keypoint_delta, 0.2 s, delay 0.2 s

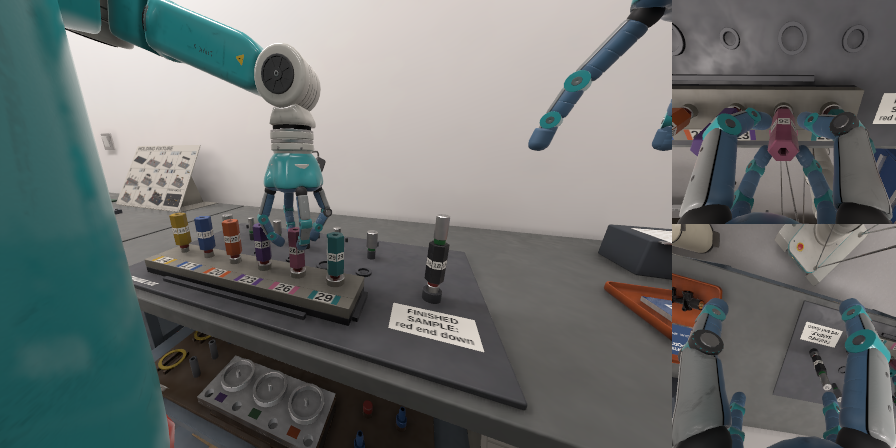R 231 -13 160, 0 100 0, -64 0 77, 126, tips 0 -73 123, 72 0 123, 0 72 123, -72 0 123. L -62 126 333, -1 100 -1, 91 1 42, 39, tips 0 26 123, 25 0 122, 0 -26 123, -26 0 123. Base. Head 50 18. Camera 1081, 0 30 95, 100 0 0

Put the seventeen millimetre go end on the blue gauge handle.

R500500500 L502459506505500502495500498t500502500i503500500m500497500r497500500 B500500500
